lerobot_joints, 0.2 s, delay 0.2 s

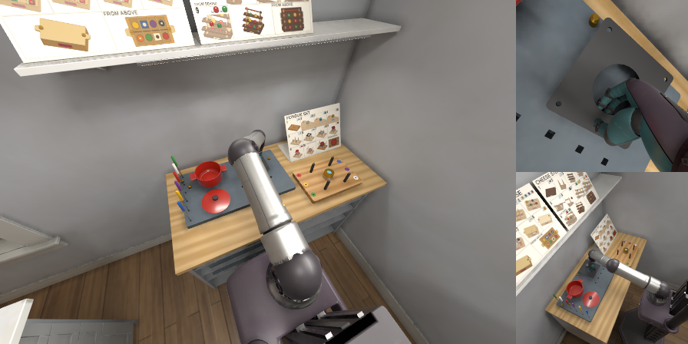R joints -1 75 -36 54 44 55 -34, 655 -140 53, -50 0 -86, 86 0 -50, 5, tips 15 40 122, 24 60 125, 6 60 124, -10 40 61, -21 39 55. Torso joints 811. Base. Camera 15 123 833, 60 -26 -76, -39 -92 0
{"j1.pos": -1.0, "j2.pos": 74.7, "j3.pos": -35.7, "j4.pos": 54.2, "j5.pos": 44.3, "j6.pos": 55.4, "j7.pos": -34.1, "grip.pos": 5, "thumb_x.pos": 14.7, "thumb_y.pos": 39.9, "thumb_z.pos": 121.5, "index_x.pos": 23.8, "index_y.pos": 60.4, "index_z.pos": 124.7, "middle_x.pos": 6.0, "middle_y.pos": 59.5, "middle_z.pos": 124.0, "ring_x.pos": -9.8, "ring_y.pos": 40.0, "ring_z.pos": 61.4, "little_x.pos": -20.6, "little_y.pos": 39.3, "little_z.pos": 55.2, "t1.pos": 810.6, "forward.pos": 0.0, "left.pos": 0.0, "turn_left.pos": 0.0}

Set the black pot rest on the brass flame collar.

{"j1.pos": -1.1, "j2.pos": 73.9, "j3.pos": -35.6, "j4.pos": 55.2, "j5.pos": 44.5, "j6.pos": 54.9, "j7.pos": -34.8, "grip.pos": 0, "thumb_x.pos": 16.7, "thumb_y.pos": 43.6, "thumb_z.pos": 120.6, "index_x.pos": 22.7, "index_y.pos": 54.4, "index_z.pos": 122.9, "middle_x.pos": 5.7, "middle_y.pos": 56.4, "middle_z.pos": 122.1, "ring_x.pos": -9.7, "ring_y.pos": 40.8, "ring_z.pos": 57.0, "little_x.pos": -20.7, "little_y.pos": 39.3, "little_z.pos": 52.3, "t1.pos": 810.6, "forward.pos": 0.0, "left.pos": 0.1, "turn_left.pos": 0.0}
